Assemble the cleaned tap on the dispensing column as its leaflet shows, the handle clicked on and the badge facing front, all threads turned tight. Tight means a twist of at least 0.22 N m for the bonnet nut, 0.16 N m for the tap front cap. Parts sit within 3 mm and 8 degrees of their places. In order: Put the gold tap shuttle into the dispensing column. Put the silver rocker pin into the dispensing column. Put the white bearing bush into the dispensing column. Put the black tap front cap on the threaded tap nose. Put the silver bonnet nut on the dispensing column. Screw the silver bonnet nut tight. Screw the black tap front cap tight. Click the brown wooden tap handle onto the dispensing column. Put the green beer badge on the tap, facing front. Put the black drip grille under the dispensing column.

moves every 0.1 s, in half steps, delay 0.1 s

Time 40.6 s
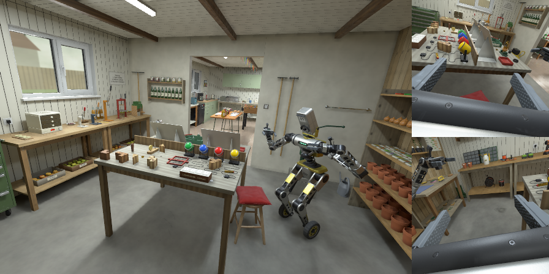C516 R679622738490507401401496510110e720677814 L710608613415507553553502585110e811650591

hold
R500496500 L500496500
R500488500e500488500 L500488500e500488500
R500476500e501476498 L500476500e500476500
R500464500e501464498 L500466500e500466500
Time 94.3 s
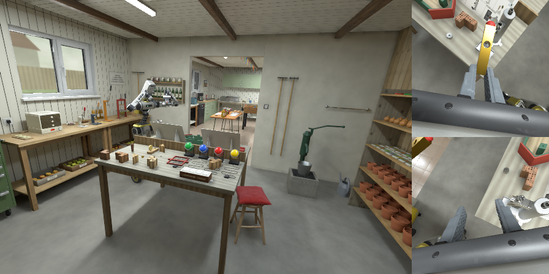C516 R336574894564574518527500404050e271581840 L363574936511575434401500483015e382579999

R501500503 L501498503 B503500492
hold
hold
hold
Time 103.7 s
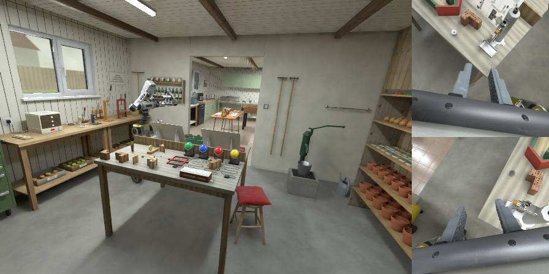C516 R340574901563574523534500406050e278581841 L363574945516574435403500475030e378578999

B490499546
B489500551
B488500555
R501500503 L501500503 B487499559
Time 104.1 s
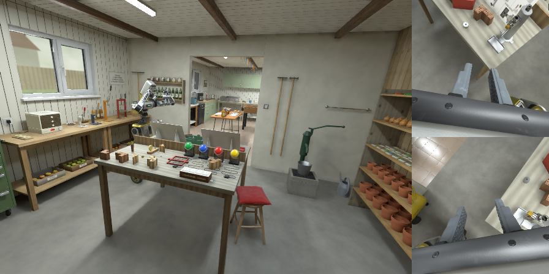C516 R345574914559574532548500412050e291581845 L361574961526574438408500461030e363578999

R500500500500498500500 B486499563
B485499567
B484499571
R499500502 B484499574
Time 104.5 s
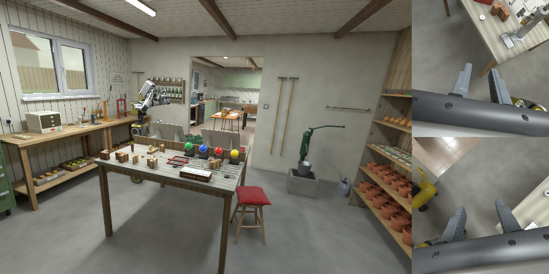C516 R348574932551574543565500424050e308581854 L355574982537574444417500444030e340578999

B484499576
B483499578
B482499581
R499498502 B482498583
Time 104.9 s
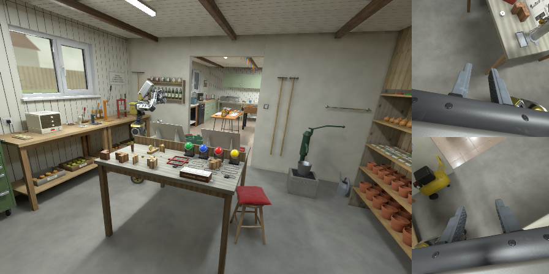C516 R347574954539574554581500441050e326581869 L342574999549574455433500426030e309578999

B482498584
L500500500 B482499584
B481499584
B481499585
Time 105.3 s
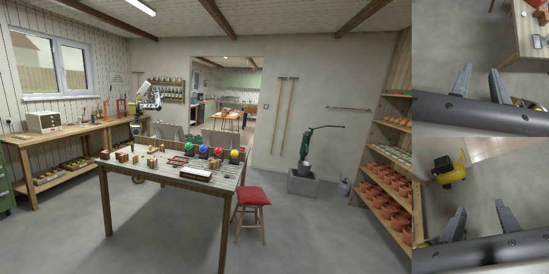C516 R340574978524574563593500464050e342581889 L322574999559574469454500411030e270578999

B481498585
B482498584
B482498583
B482499581
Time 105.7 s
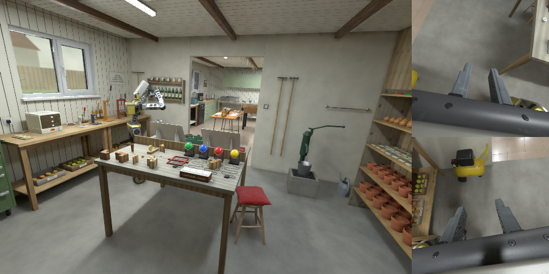C516 R327574998507574567599500489050e352581914 L298574999565574485478500402030e230578999

B483499580
B483499578
B484499575
R501500498 B484499571
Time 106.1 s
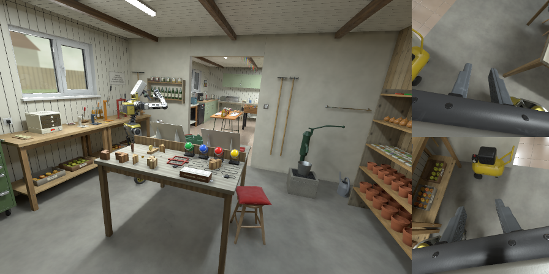C516 R310574999491574566599500513050e355581938 L272574999567574501502500400030e193578999

B485499568
B486499565
B487499562
B487499558
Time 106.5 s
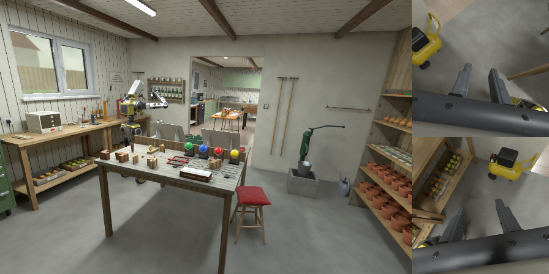C516 R294574999478574563594500533050e353581959 L250574999565574515523500403030e165578999

B488500553
R501500498 L501498498 B490500548
B491500543
B492499538
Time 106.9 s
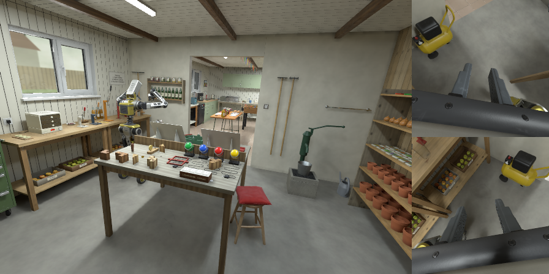C516 R280574999468574559588500548050e348581975 L232574999562574525538500407030e146578999

L502500501 B492499533
B494500528
B495500522
R502500501 L502502501 B496500517
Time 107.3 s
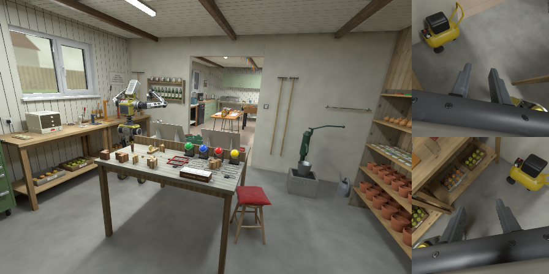C516 R271574999463574556583500556050e344581984 L222574999559574531546500411030e135578999

R503500499500502500500 B498500511
B499500505
B498500501
B494500500
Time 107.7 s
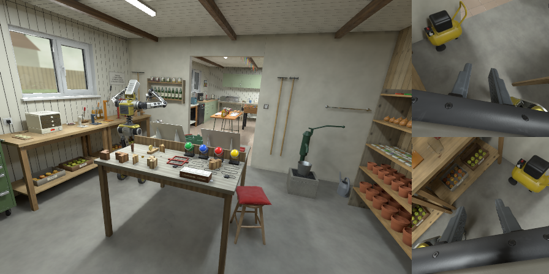C516 R269574999462574555582500557050e342581987 L220574999559574533549500413030e132578999

B489500500
B483500500
B478500500
B473500500
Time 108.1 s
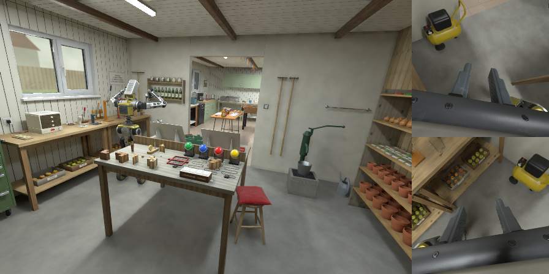C516 R268574999462574555582500557050e341581983 L219574999559574532549500413030e131578999

B468500500
B463500500
B459500500
B454500500
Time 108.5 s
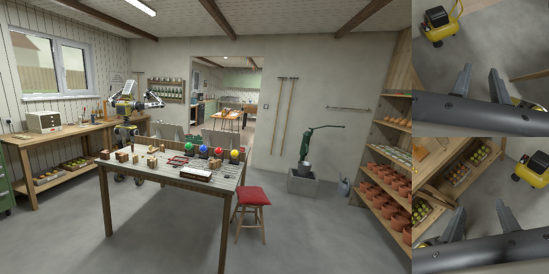C516 R264574999462574555582500557050e338581970 L215574999559574532549500413030e128578999

B450500500
B447500500
B443500500
B440500500
